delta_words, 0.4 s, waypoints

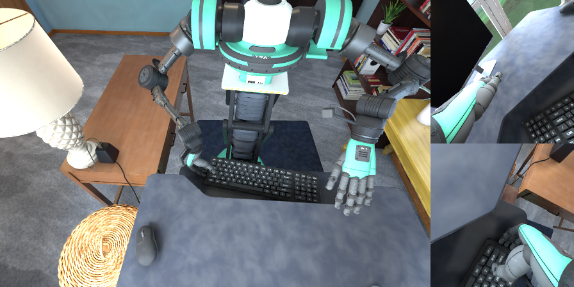R -32 751 398, 67 71 -23, -67 71 23, 45, tips 15 17 124, 21 76 125, 4 77 125, -13 77 121, -28 79 109. L 350 558 276, 0 100 2, 23 -2 97, 28, tips 55 -104 74, 26 -141 101, 5 -153 102, -17 -145 97, -40 -123 85. Camera 966, 0 81 58, 100 1 0

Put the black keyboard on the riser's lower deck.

R right 37 up 1 near 51 ccw 1 tipleft 1 close 1t500500500i500500500m500498500l499500500 L right 0 open 1t500500500i501497496m500500500r500500500l500499500
